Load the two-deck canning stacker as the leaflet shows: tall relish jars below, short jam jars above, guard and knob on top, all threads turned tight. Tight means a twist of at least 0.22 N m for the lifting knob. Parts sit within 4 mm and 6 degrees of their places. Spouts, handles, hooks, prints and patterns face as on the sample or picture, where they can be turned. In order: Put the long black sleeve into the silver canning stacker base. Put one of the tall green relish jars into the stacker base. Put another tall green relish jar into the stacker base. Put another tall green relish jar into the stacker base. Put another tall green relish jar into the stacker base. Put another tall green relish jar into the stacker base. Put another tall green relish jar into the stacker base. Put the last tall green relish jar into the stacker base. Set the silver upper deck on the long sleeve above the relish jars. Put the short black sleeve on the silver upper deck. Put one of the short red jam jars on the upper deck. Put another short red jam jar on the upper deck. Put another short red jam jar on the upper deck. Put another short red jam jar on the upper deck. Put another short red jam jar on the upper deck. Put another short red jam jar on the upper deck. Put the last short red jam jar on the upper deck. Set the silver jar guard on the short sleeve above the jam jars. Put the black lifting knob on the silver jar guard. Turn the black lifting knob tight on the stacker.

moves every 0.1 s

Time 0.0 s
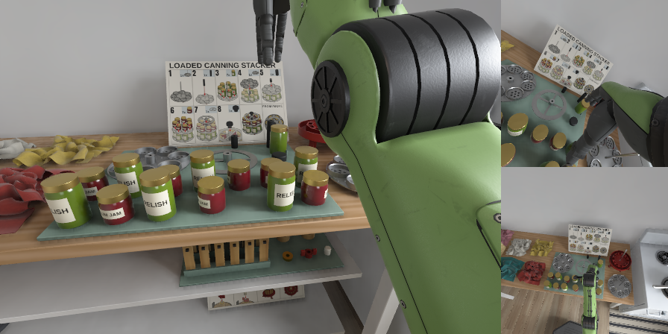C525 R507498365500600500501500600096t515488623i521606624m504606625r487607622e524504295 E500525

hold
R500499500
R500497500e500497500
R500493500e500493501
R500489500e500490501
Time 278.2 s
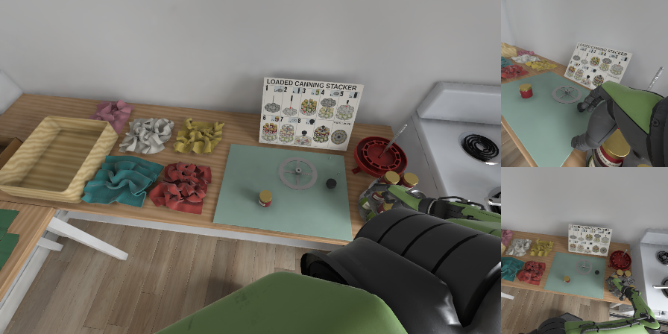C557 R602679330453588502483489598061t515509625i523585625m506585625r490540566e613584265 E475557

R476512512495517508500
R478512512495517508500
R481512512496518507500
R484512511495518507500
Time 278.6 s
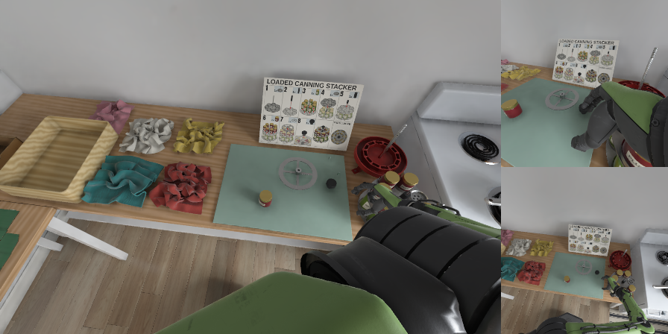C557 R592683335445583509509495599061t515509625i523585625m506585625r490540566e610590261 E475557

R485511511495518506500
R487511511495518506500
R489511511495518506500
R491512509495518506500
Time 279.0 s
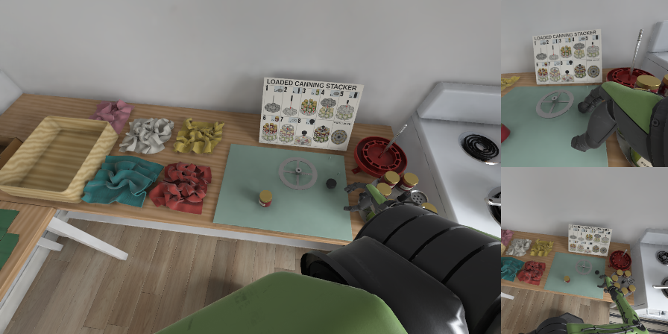C557 R587688340441579518535504594061t515509625i523585625m506585625r490540566e607596259 E475557

R492511509495518505500
R493511508495518505500
R494511508495518505500
R495512507495519504500
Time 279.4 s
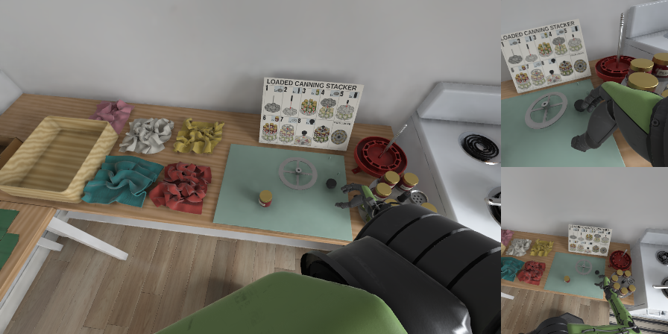C557 R584692343441576528557514581061t515509625i523585625m506585625r490540566e602602258 E475557

R496512506494519504500
R496511505495519503500
R497511505495518503500
R497511504495519503500
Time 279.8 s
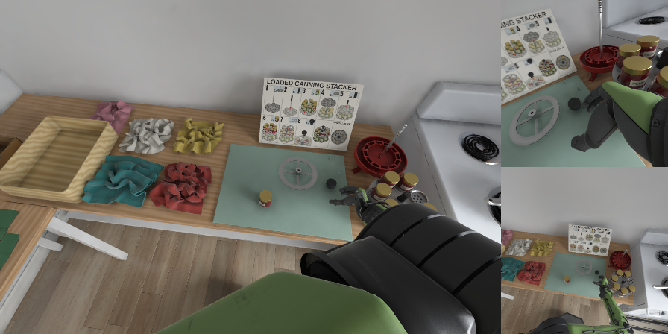C557 R582697346446575538575523562061t515509625i523585625m506585625r490540566e597608257 E475557

R499511503494519502500
R499510503494519502500
R498510502494519502500
R498510501494519501500
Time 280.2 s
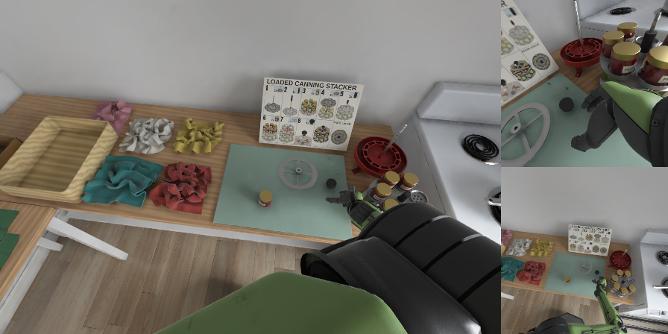C557 R582702347455577545588530537061t515509625i523585625m506585625r490540566e591613258 E475557

R498509501494518501500
R497508501494518500500
R494507502494519500500
R491505503494519500500
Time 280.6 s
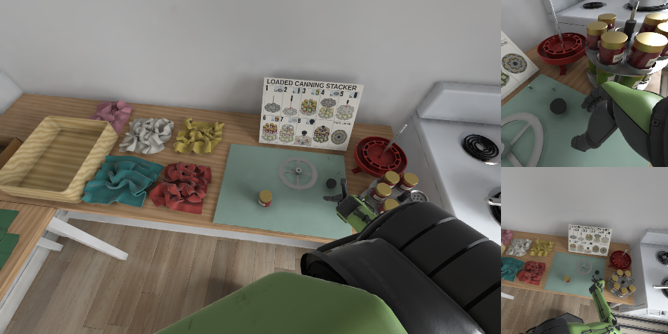C557 R581705348467581549594533509061t515509625i523585625m506585625r490540566e585618261 E475557

R488504504493519501500
R484502504493518501500
R478500505493518501500
R472499506492518502500
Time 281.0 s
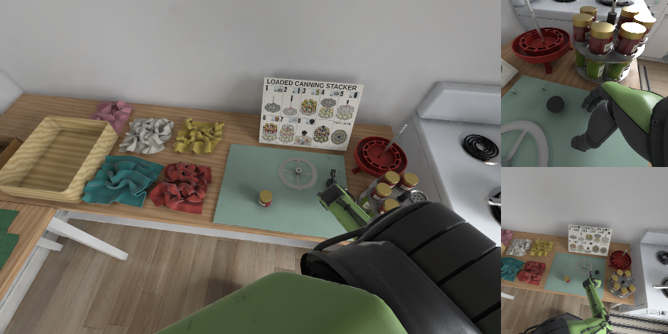C557 R576706350479585548592534481061t515509625i523585625m506585625r490540566e576624267 E475557

R466497507491517502500
R460495507490517503500
R454492507489516503500
R449489506488514504500
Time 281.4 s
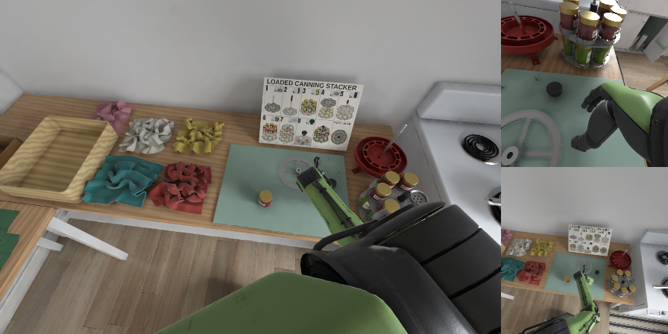C557 R560705352486590541583533455061t515509625i523585625m506585625r490540566e561628277 E475557

R446486505487512504500
R446483505487510504500
R446481504487508504500
R448480503487507504500
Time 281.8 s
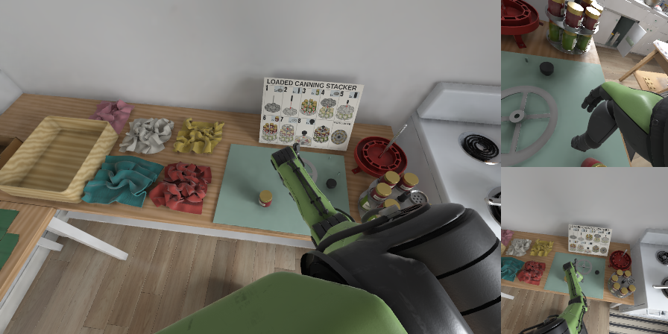C557 R538698354486596526573528438061t515509625i523585625m506585625r490540566e545627289 E475557

R449479501487506503500
R452479499487504503500
R461483496488503502500
R471489495489502501500
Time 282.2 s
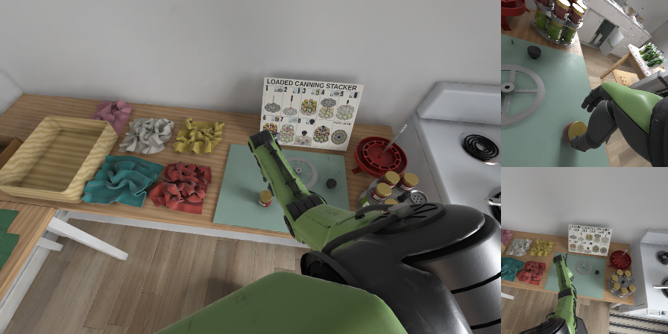C557 R519690353483598509568518429061t515509625i523585625m506585625r490540566e531623298 E475557

R482496495491501500500
R491500496494501500500
R497501497
hold
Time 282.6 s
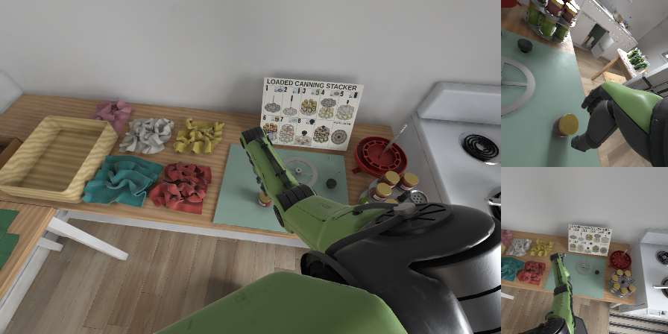C557 R514689351484599500567511426061t515509625i523585625m506585625r490540566e526620302 E475557

R500500499500500500500
hold
hold
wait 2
R500501501
